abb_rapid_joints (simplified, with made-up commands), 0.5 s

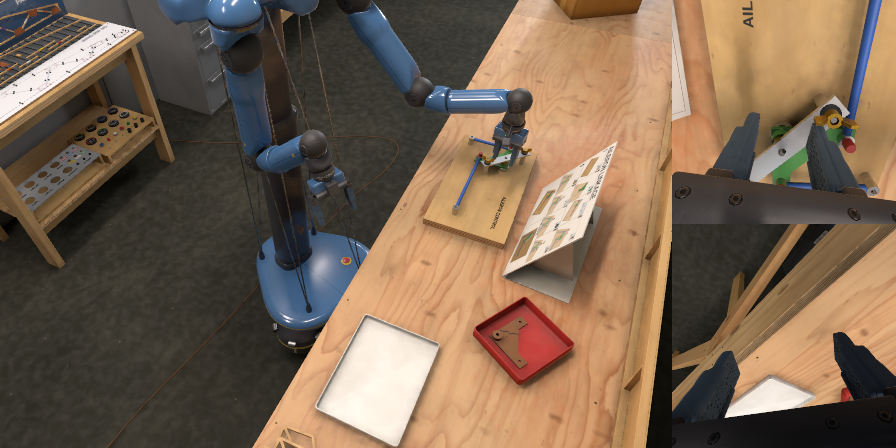R joints 0 -7 140 0 -113 18, 411 -215 169, 35 0 -94, 28 95 10, 94. L joints 16 35 73 0 -108 82, 607 371 110, 0 0 -100, -99 -15 0, 48. Torso joints 838. Base. Camera 1171 -944 1286, -49 46 -74, 72 70 -3
T_ROB_R: MoveAbsJ [-0.2,-6.5,139.7,-0.1,-112.5,17.6], v10, fine, tool0;
T_ROB_R: g_MoveTo 94.0;
T_ROB_L: MoveAbsJ [16.3,34.5,72.9,0.0,-107.5,82.3], v10, fine, tool0;
T_ROB_L: g_MoveTo 48.0;
Set_torso [837.9];
Set_base [0.0,0.0,0.0];

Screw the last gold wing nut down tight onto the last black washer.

T_ROB_R: MoveAbsJ [-0.3,-6.6,139.9,-0.2,-112.6,17.6], v10, fine, tool0;
T_ROB_L: MoveAbsJ [11.8,29.7,81.1,0.1,-110.4,87.7], v150, fine, tool0;
T_ROB_L: g_MoveTo 47.7;
Set_base [0.1,-0.1,0.0];
